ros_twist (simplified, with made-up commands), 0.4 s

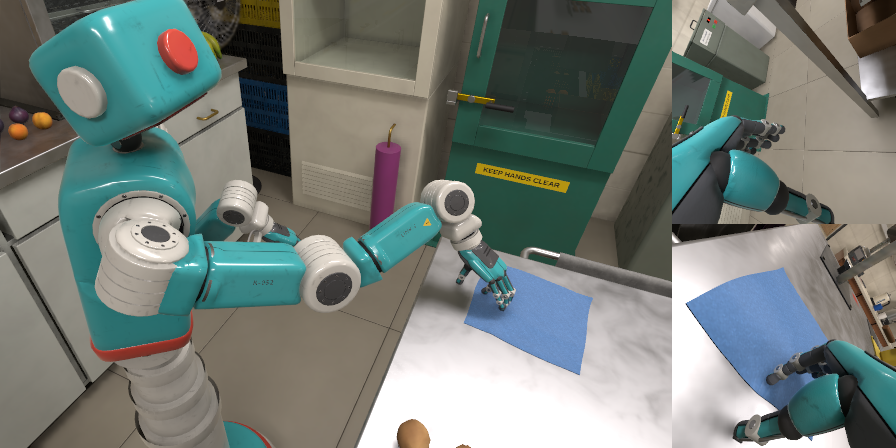R 506 -188 870, 0 0 -100, 60 -80 0, 45, tips 13 -4 82, 14 35 83, 3 66 83, -8 68 80, -19 69 68. L 253 54 796, -6 0 -100, -100 0 6, 63, tips 10 8 81, 14 -69 82, 3 -70 83, -8 -70 80, -19 -69 68. Camera 120 -546 1351, 29 74 -60, 94 -35 2

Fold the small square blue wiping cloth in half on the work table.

right_twist: {linear: {x: -0.002, y: 0.002, z: 0.031}, angular: {x: -0.02, y: 0.00, z: 0.00}}
right_gripper: {position: 0.045}
right_thumb: {thumb_x: 0.000, thumb_y: 0.000, thumb_z: 0.000}
right_index: {index_x: 0.000, index_y: 0.000, index_z: 0.000}
right_middle: {middle_x: 0.000, middle_y: 0.000, middle_z: 0.000}
right_ring: {ring_x: 0.000, ring_y: 0.000, ring_z: 0.000}
right_little: {little_x: 0.000, little_y: 0.000, little_z: 0.000}
left_twist: {linear: {x: 0.000, y: 0.000, z: 0.000}, angular: {x: 0.00, y: 0.00, z: 0.00}}
left_gripper: {position: 0.063}
left_thumb: {thumb_x: 0.000, thumb_y: 0.000, thumb_z: 0.000}
left_index: {index_x: 0.000, index_y: 0.000, index_z: 0.000}
left_middle: {middle_x: 0.000, middle_y: 0.000, middle_z: 0.000}
left_ring: {ring_x: 0.000, ring_y: 0.000, ring_z: 0.000}
left_little: {little_x: 0.000, little_y: 0.000, little_z: 0.000}
